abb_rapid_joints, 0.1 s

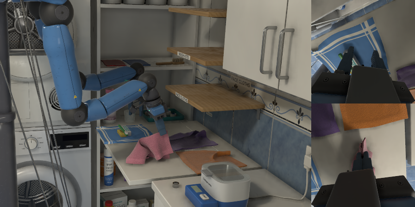R joints -12 4 109 -4 -95 13, 509 -143 127, 32 -1 -95, -4 -100 0, 4. L joints 9 18 85 0 -103 45, 537 291 85, 0 0 -100, 81 -59 0, 45. Torso joints 804. Base. Camera -122 -1687 677, 35 90 -25, 94 -35 3
T_ROB_R: MoveAbsJ [-12.0,3.5,109.5,-4.5,-95.1,13.3], vmax, fine, tool0;
T_ROB_R: g_MoveTo 4.1;
T_ROB_L: MoveAbsJ [9.5,17.6,85.1,0.1,-102.8,44.6], vmax, fine, tool0;
T_ROB_L: g_MoveTo 45.2;
Set_torso [804.2];
Set_base [0.0,0.0,0.0];

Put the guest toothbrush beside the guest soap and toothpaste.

T_ROB_R: MoveAbsJ [-11.2,5.8,103.4,-3.7,-93.7,13.0], vmax, fine, tool0;
T_ROB_R: g_MoveTo 2.2;
T_ROB_L: MoveAbsJ [9.9,18.9,82.7,0.1,-101.6,51.2], vmax, fine, tool0;
Set_base [0.1,0.0,0.0];
